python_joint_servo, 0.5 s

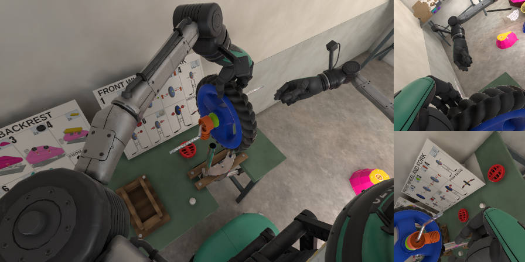R joints -7 38 10 97 102 -74 48, 406 -238 293, -12 99 -1, 73 8 -67, 9, tips 15 30 124, 16 64 126, 7 44 74, -10 40 67, -21 39 60. L joints 89 31 -83 93 108 -65 -33, 444 -24 412, -1 2 -100, 2 100 2, 44, tips 15 -17 124, 21 -75 126, 5 -76 125, -12 -75 122, -28 -71 109. Torso joints 395. Base. Camera 191 276 804, 42 -34 -84, -56 -83 5
right.servo_j([-0.113, 0.662, 0.172, 1.700, 1.778, -1.299, 0.846])
right.gripper.move(0.009)
right.move_thumb(0.015, 0.030, 0.124)
right.move_index(0.016, 0.064, 0.126)
right.move_middle(0.007, 0.044, 0.074)
right.move_ring(-0.010, 0.040, 0.067)
right.move_little(-0.021, 0.039, 0.060)
left.servo_j([1.555, 0.549, -1.454, 1.618, 1.888, -1.137, -0.580])
left.gripper.move(0.044)
left.move_thumb(0.015, -0.017, 0.124)
left.move_index(0.021, -0.075, 0.126)
left.move_middle(0.005, -0.076, 0.125)
left.move_ring(-0.012, -0.075, 0.122)
left.move_little(-0.028, -0.071, 0.109)
torso.move(0.395)
base.move(0.000, 0.000, 0.000)

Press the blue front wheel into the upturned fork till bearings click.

right.servo_j([0.098, 0.721, 0.103, 1.502, 1.793, -1.479, 0.485])
right.move_thumb(0.015, 0.030, 0.125)
right.move_index(0.015, 0.064, 0.126)
left.servo_j([1.558, 0.550, -1.453, 1.619, 1.889, -1.139, -0.578])
left.gripper.move(0.029)
left.move_thumb(0.018, -0.064, 0.105)
left.move_index(0.020, -0.048, 0.118)
left.move_middle(0.005, -0.060, 0.120)
left.move_ring(-0.012, -0.069, 0.121)
